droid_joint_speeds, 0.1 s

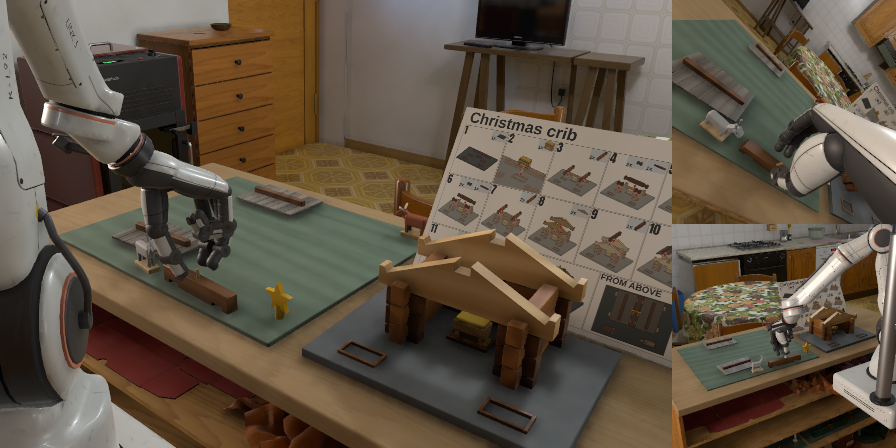R joints -47 5 132 -70 46 81, 451 256 63, 0 -15 -99, 100 -5 0, 29, tips 21 41 177, 34 92 178, 9 92 178, -14 57 94, -30 56 84. Torso joints 474. Base. Camera -101 -455 502, 72 57 -39, 62 -78 1

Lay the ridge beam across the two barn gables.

[0.01, 0.07, 0.03, -0.09, -0.06, 0.15, 0.79, 0.000, 0.000, 0.000, 0.000, 0.000, 0.000, 0.000, 0.000, 0.000, 0.000, 0.000, 0.000, 0.000, 0.000, 0.000, 0.000, 0.000, 0.000, 0.00]
